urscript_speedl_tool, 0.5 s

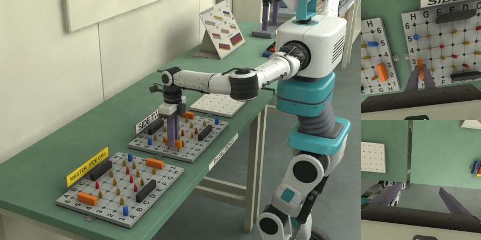R 440 578 2348, 0 100 0, 50 0 87, 128. L -31 824 1571, 0 100 0, 45 0 89, 15. Base. Camera 856, 0 42 91, 100 1 0

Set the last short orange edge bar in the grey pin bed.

speedl(in_tool([0.000, 0.000, 0.000, 0.00, 0.00, 0.00]), a=5) # right
rq_move(0) # right
speedl(in_tool([0.000, -0.001, 0.014, 0.00, 0.00, 0.00]), a=5) # left
rq_move(255) # left
set_base([0.000, 0.000, 0.000])
